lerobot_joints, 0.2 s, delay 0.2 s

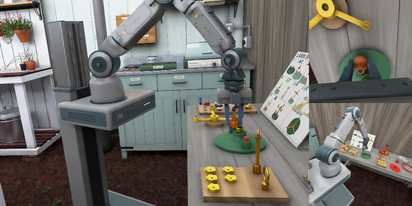R joints -20 44 -19 99 21 40 58, 591 56 55, 0 0 -100, 93 38 0, 33. Torso joints 525. Base. Camera 810 -814 365, -52 82 -25, 85 52 -7
{"j1.pos": -20.1, "j2.pos": 44.4, "j3.pos": -19.3, "j4.pos": 98.6, "j5.pos": 20.9, "j6.pos": 40.3, "j7.pos": 57.7, "grip.pos": 30, "t1.pos": 525.0, "forward.pos": 0.0, "left.pos": 0.0, "turn_left.pos": 0.0}

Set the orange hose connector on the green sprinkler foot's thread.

{"j1.pos": -29.3, "j2.pos": 47.7, "j3.pos": -32.6, "j4.pos": 98.7, "j5.pos": 34.8, "j6.pos": 44.0, "j7.pos": 103.2, "grip.pos": 0, "t1.pos": 525.0, "forward.pos": 0.0, "left.pos": 0.0, "turn_left.pos": 0.0}
